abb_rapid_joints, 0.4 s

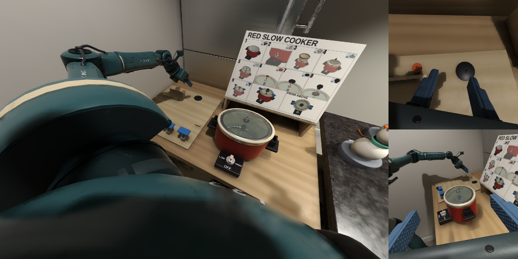R joints 58 26 -12 69 -64 103 -57, 521 -168 341, -17 97 -18, 99 17 0, 110. L joints 70 87 -81 76 -79 41 -14, 496 623 121, 62 2 -78, 6 -100 1, 46. Torso joints 458. Base. Head 50 49. Camera 79 60 504, 42 51 -75, 77 -64 0
T_ROB_R: MoveAbsJ [58.4,26.5,-12.0,68.8,-64.1,103.2,-57.0], vmax, fine, tool0;
T_ROB_R: g_MoveTo 110.0;
T_ROB_L: MoveAbsJ [69.5,87.3,-81.4,75.6,-78.7,40.5,-13.5], vmax, fine, tool0;
T_ROB_L: g_MoveTo 46.1;
Set_torso [458.4];
Set_base [0.0,0.0,0.0];
Set_head [50.2,48.6];

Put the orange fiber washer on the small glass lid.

T_ROB_R: MoveAbsJ [58.5,26.5,-12.0,68.8,-64.0,103.2,-56.9], vmax, fine, tool0;
T_ROB_L: MoveAbsJ [72.3,77.5,-91.8,54.5,-73.9,37.9,-13.0], vmax, fine, tool0;
Set_torso [457.6];
Set_base [0.0,-0.1,0.0];
